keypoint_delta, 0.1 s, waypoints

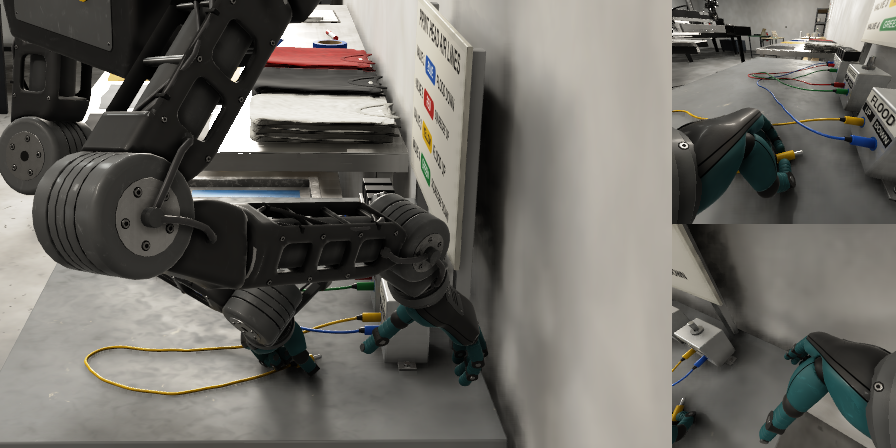R 106 563 1197, -34 85 41, 93 26 24, 96, tips 15 -12 123, 21 106 124, 4 106 125, -13 107 122. L -30 667 1367, 47 83 30, 54 -1 -84, 4, tips 18 -33 106, 18 -61 108, 6 -44 74, -10 -40 66. Base. Camera 666, 1 32 95, 100 -2 0

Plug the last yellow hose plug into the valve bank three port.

R500499500500501500500500500 L500500500498500504502500496t500499500i500505500m500500500r500500500 B500500500
